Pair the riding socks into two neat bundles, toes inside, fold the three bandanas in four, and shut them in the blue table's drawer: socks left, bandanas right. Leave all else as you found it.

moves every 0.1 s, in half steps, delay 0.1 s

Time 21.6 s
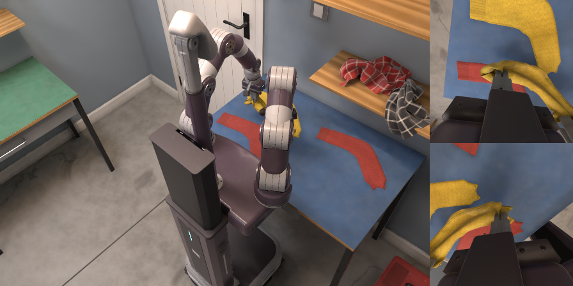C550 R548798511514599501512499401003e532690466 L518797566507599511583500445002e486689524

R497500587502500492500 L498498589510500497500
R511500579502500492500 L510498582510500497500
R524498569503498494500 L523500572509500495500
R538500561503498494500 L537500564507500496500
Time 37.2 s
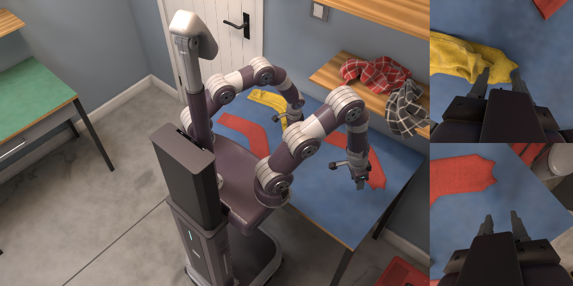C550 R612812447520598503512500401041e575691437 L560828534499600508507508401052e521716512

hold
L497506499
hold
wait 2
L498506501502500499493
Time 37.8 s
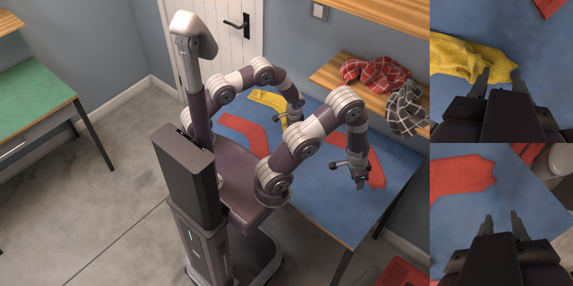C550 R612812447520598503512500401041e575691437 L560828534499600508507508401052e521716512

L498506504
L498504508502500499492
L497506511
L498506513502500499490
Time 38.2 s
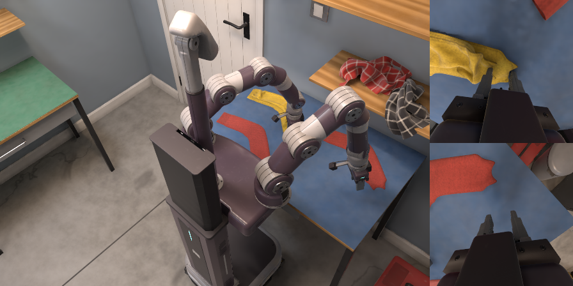C550 R612812447520598503512500401041e575691437 L560828534499600508508508401038e521717512

L496504514503500498490
L495504512502500499490
L495506512
L496506514502500499490
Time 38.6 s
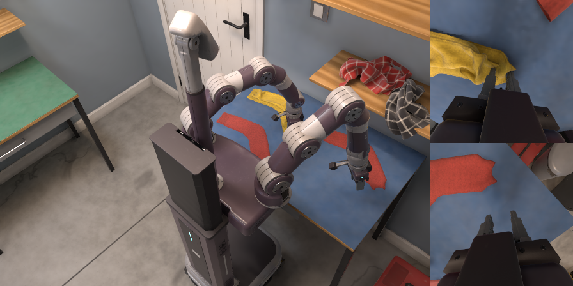C550 R612812447520598503512500401041e575691437 L560829536499600508508508401018e521717513

L497506511502500499495
L496506509502500499492
R498498501 L496506509
L496506509500500500495
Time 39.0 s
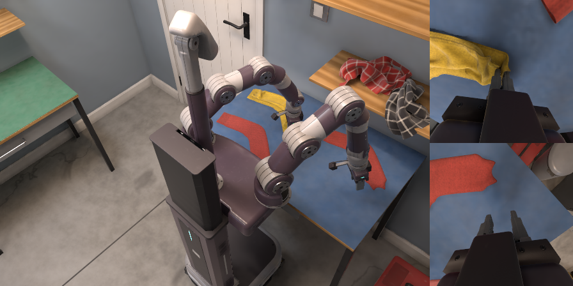C550 R612812447520598503512500401041e575691437 L559828538499600509508509401006e521717514

L495506512
L495506512
hold
hold
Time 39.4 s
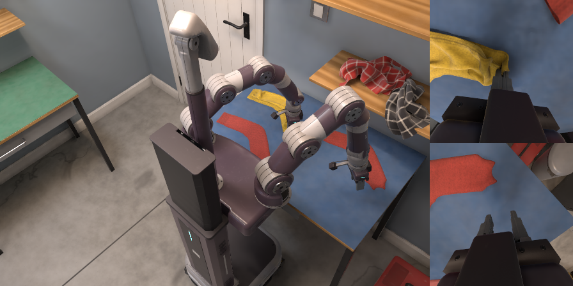C550 R612812447520598503512500401041e575691437 L559828539499600509508509401003e521717515

hold
L496506505
L497500506
L496492509499500498500
L495482512496500498500
L496470514
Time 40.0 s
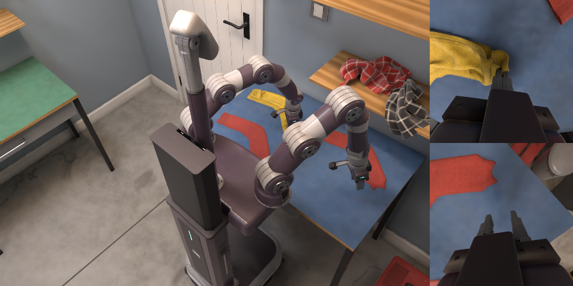C550 R612812448520598502512500401041e575691437 L559827541500600507508507401003e519716516

L497466518496500498500
L495468524495500499500
L496470525495500499500
L496474530496500498500
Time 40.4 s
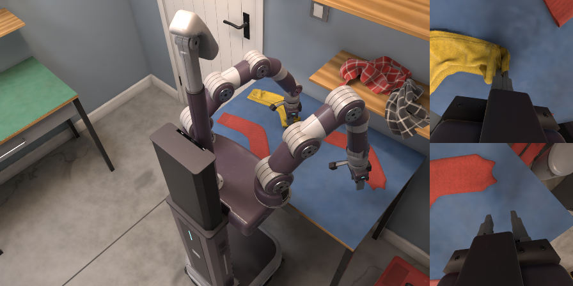C550 R612812447520598503512500401041e575691437 L559820546502600504508504400003e516712519

L496478533496500498500
L496482533495500499500
L497486534
L496492537496500498500
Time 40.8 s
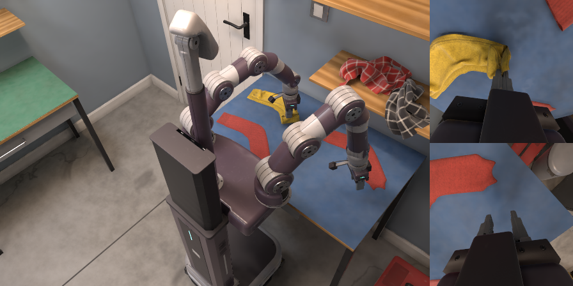C550 R612812447520598503512500401041e575691437 L558816553503600501508501400003e514712523

L494498538496500498500
L494500538495500499500
L496504537495500499500
L497512534496500498500
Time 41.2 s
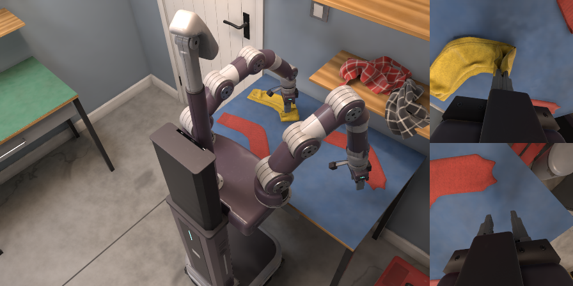C550 R612812447520598503512500401041e575691437 L557816561504600497508496400003e513716529

L496518533496500498500
L495522528496500498500
L497524523496500498500
L497526518496500498500
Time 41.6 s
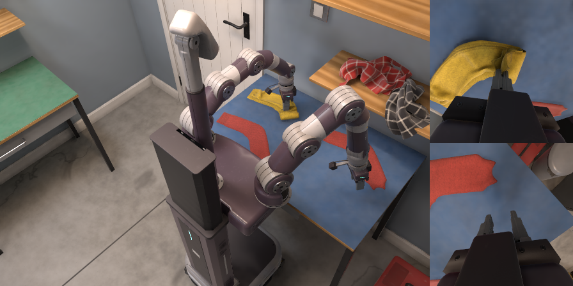C550 R612812447520598503512500401041e575691437 L557821567505600494508493401003e513722534

L496522514496500498500
L498516508
L499510503499500498500
hold
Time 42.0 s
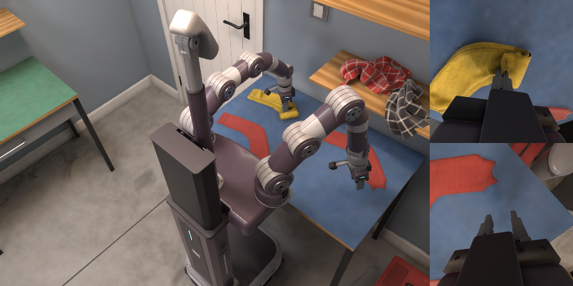C550 R612812447520598503512500401041e575691437 L557825570506599492507491401003e513726536

hold
hold
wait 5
L497498499500500500514
L497498502502500499506
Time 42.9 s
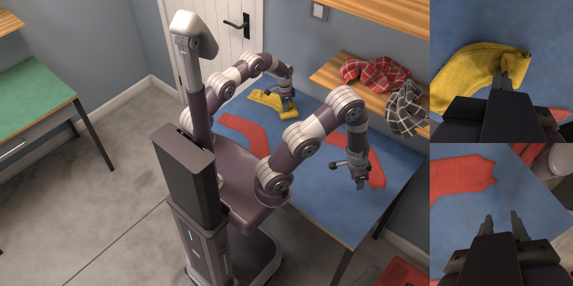C550 R612812447520598503512500401041e575691437 L557825569506599492507491401017e513726536

L498498504504500500505
L499498510506500499500
L499498514508500498518
L499496522509500495500
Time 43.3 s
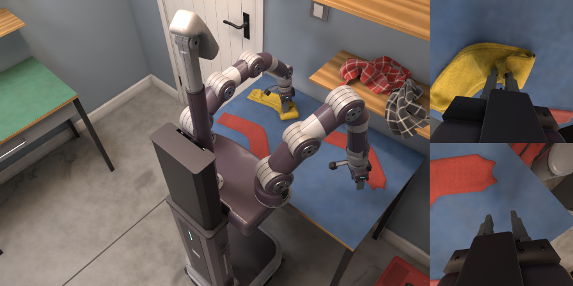C550 R612812447520598503512500401041e575691437 L557826572507600496507495400032e513726536

L497492527510500494503
L497486527511498491500
L500478523510498490504
L500468512508500493500
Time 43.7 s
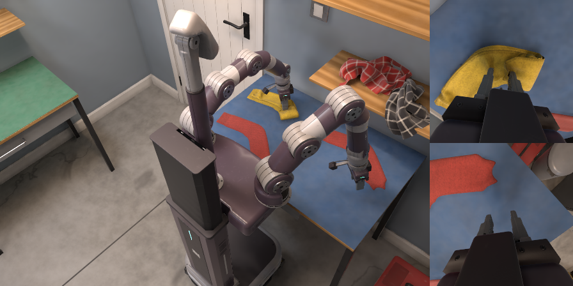C550 R612812447520598502512500401041e575691437 L557823577513599503508502400039e511723537

L499462498504500500500
L499472491504500502500
L497486488502500503504
L497496483501500506500
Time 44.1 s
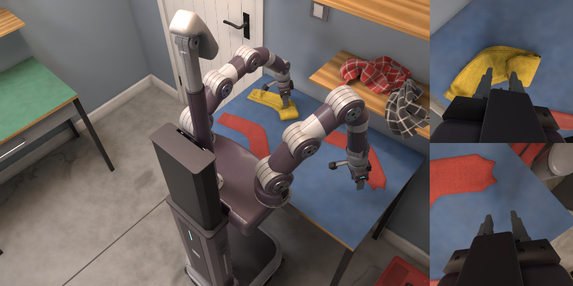C550 R612812447520598503512500401041e575691437 L557817576512599506508505400043e510718534

L498496480501500506500
L498498476501500506500
L499500470501500506504
L500500468501500506500
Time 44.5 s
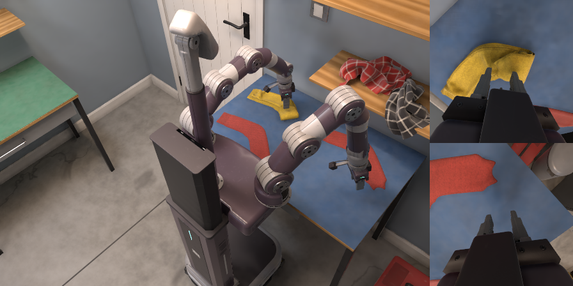C550 R612812447520598502512500401041e575691437 L557817571507599507508507401047e512717531

L500500463501500506500
L499502459501500506500
L500502456501500506503
L499502459500500504500
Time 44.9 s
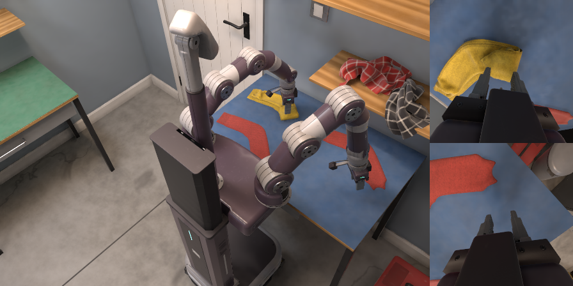C550 R612812447520598502512500401041e575691437 L557818562503600509507508401050e514715526

L500502461500500504500
L500502468500500504500
L499500478
L498500489
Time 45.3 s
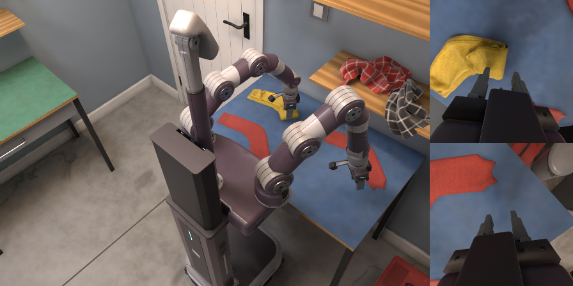C550 R612812447520598503512500401041e575691437 L558819556500600509507509401050e516714522

L498500497
hold
hold
L498504501501498502503
L497518506504498502500
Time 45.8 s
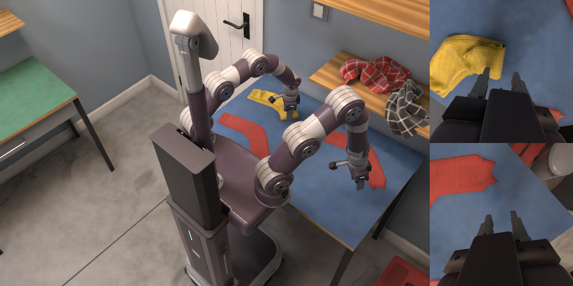C550 R612812447520598503512500401041e575691437 L558819555500600509507509401050e516714522

L499528510507500500493
L497528511507500500500
L496524509507500500497
L498526508509500499500
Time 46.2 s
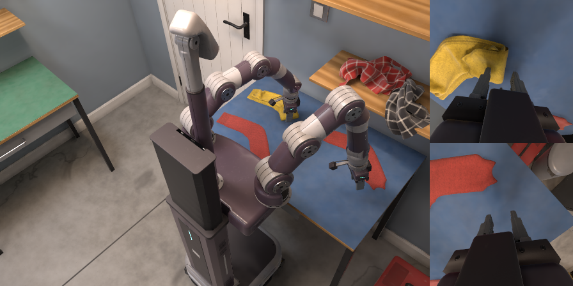C550 R612812447520598503512500401041e575691437 L558825557498599513508513401044e518719523

L499522505507500500500
L498514504
L497510502
hold
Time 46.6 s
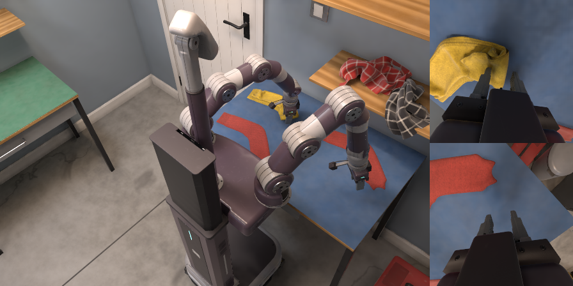C550 R612812447520598503512500401041e575691437 L558828558498599517508517402044e519721523

L497508502
L497506502
hold
hold
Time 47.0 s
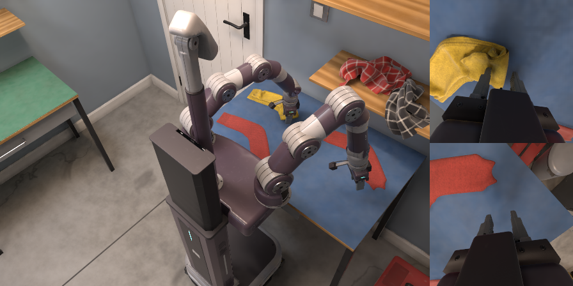C550 R612812447520598503512500401041e575691437 L558828558498599517508517402044e519721523

L497504502500500500492
L497504506
L497504506500500500493
L497504506
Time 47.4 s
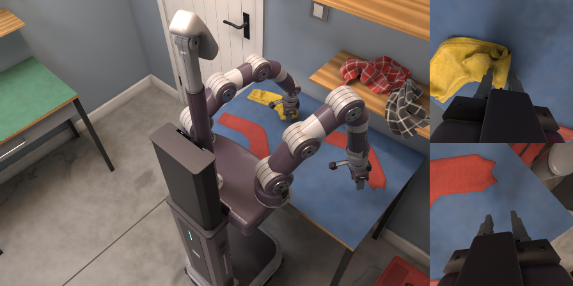C550 R612812447520598503512500401041e575691437 L558828559499599517508517402030e518721523

L497506506500500500490
L495506507500500500490
L497506506498500501490
L495506507
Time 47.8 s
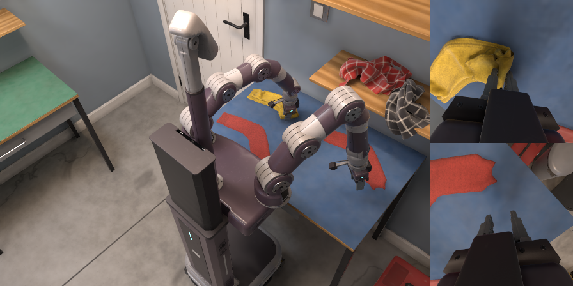C550 R612812447520598503512500401041e575691437 L558828561499598518508518402012e518721524

L495508507498500501496
L495506507
L495506507
L496506509
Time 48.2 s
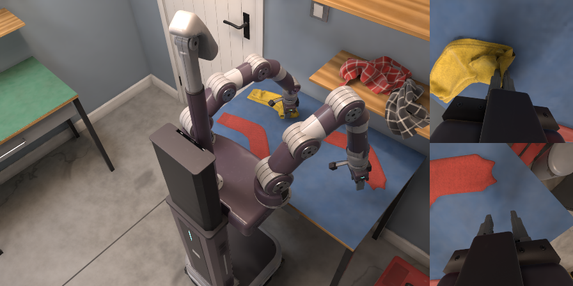C550 R612812447520598503512500401041e575691437 L557827562498599517508517402009e518722525

L495506507
L496506505
hold
hold
L496498505500494496500
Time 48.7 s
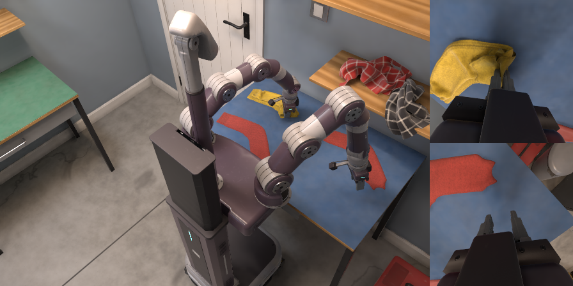C550 R612812447520598503512500401041e575691437 L557827563498599517508517402009e518722525

L493488508499490491500
L490478510499484487500
L491470512497480483500
L489468513496480481500
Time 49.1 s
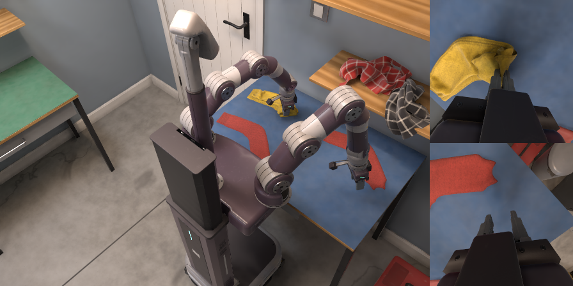C550 R612812448520598502512500401041e575691437 L556823565506599516520515403009e514717526

L487470517497480483500
L487472521497480483500
L486476524498480480500
L483480523499482482500
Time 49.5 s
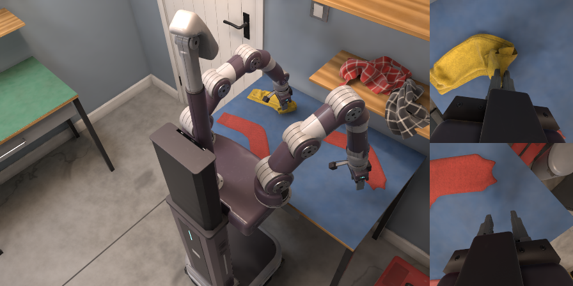C550 R612812447520598503512500401041e575691437 L554818569517597516536509407008e508711528

L483482526497480483500
L484484528496480481500
L481488527497480483500
L480494530495478491500
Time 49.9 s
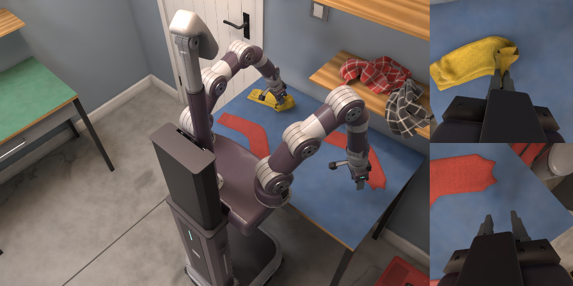C550 R612812447520598503512500401041e575691437 L550815575527595517550502413008e502709531

L480500530494478501500
L481504532492478507500
L482506529491476508500
L481512527491476508500
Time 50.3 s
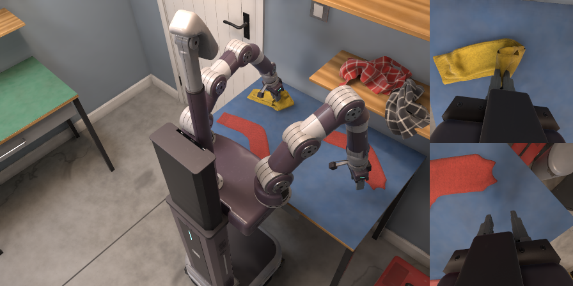C550 R612812447520598503512500401041e575691437 L546816582522596516564498423008e502711535

L483518526492478507500
L485522522492478507500
L488526519491476508500
L490526515492478507500
